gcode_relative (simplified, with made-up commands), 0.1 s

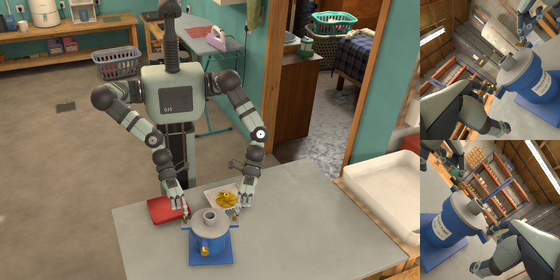R 630 -51 137, 37 7 -93, 91 17 38, 39, tips 13 3 104, 20 76 105, 4 34 54, -9 34 56. L 662 156 137, 34 -17 -92, -83 41 -38, 40, tips 13 -3 105, 20 -76 105, 5 -34 54, -8 -34 55. Base. Camera 1525 -116 1043, -81 15 -57, 19 98 -1

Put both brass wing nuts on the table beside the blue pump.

T1 G91 G1 X2.6 Y-4.1 Z-0.1 A0.0 B0.0 C0.0 S38.9
T2 G91 G1 X-1.0 Y-5.2 Z-0.1 A0.0 B0.0 C0.0 S38.9
